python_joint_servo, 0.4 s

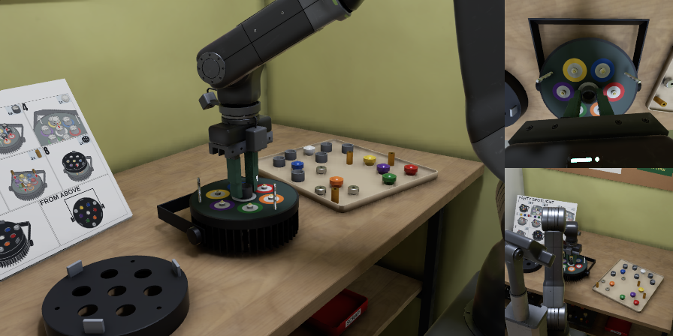R joints -21 29 91 0 61 21, 508 101 88, 0 0 -100, 0 -100 0, 28. Torso joints 401. Base. Camera -48 677 414, 64 -69 -34, -74 -67 -4
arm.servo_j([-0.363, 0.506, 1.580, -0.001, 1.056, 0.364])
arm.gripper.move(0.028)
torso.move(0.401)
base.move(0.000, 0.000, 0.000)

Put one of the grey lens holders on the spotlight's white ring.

arm.servo_j([-0.362, 0.506, 1.583, -0.001, 1.053, 0.363])
arm.gripper.move(0.040)
